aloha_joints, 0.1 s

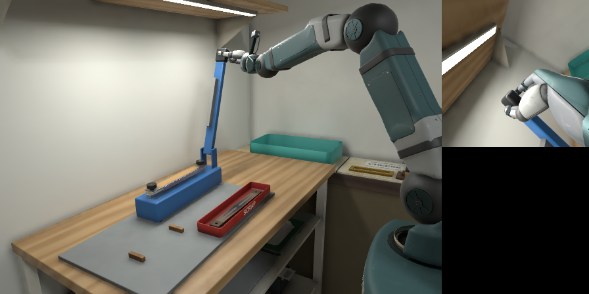R joints 30 23 84 -21 104, 721 -354 457, 97 11 20, 14 -98 -15, 11, tips 16 28 123, 15 65 124, 7 44 68. Torso joints 486. Base. Camera 100 649 435, 52 -81 -26, -85 -53 -4
[0.530, 0.406, 1.458, -0.364, 1.816, 0.12, 0.016, 0.028, 0.123, 0.015, 0.065, 0.124, 0.007, 0.044, 0.068, 0.486, 0.000, 0.000, 0.000]

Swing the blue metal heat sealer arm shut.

[0.515, 0.386, 1.473, -0.358, 1.784, 0.00, 0.016, 0.040, 0.120, 0.017, 0.053, 0.121, 0.007, 0.044, 0.065, 0.486, 0.000, 0.000, 0.000]
